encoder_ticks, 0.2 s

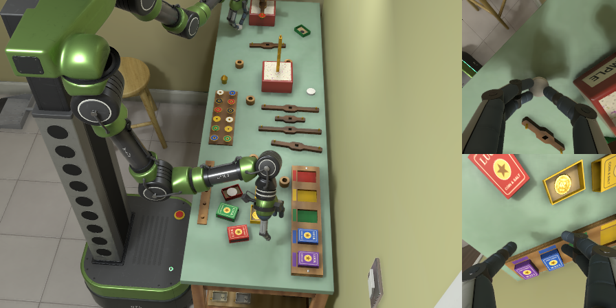R joints -5 10 99 -39 -110 -74, 547 -247 839, 22 1 -97, 33 94 9, 71, tips 0 -45 146, 12 43 147, -12 43 146. L joints 66 37 53 17 -53 152, 371 818 811, 0 0 -100, 71 70 0, 15, tips 0 16 145, 12 -17 147, -12 -16 147. Torso joints 610. Base. Camera 481 -1127 2259, -5 63 -77, 100 7 0
1994,2164,3170,1605,796,1201,71,0,-45,146,12,43,147,-12,43,146,2804,2465,2656,2246,1441,3781,15,0,16,145,12,-17,147,-12,-16,147,610,0,0,2048

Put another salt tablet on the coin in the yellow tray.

1971,2114,3198,1560,831,930,71,0,-45,146,12,44,147,-12,44,146,2804,2464,2656,2246,1441,3781,0,0,6,142,12,-8,144,-12,-8,144,610,0,0,2048
